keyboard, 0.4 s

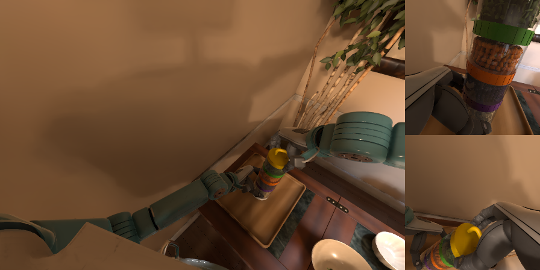R 226 389 280, 0 100 0, -12 0 99, 60, tips 15 10 124, 21 85 125, 4 85 125. L 220 573 281, 75 62 -25, -32 0 -95, 61, tips 15 -9 124, 21 -86 125, 5 -86 125. Base. Camera 623, 0 72 69, 100 0 0

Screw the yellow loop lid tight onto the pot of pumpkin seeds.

R> d1 w1 e32 x15 L> x15
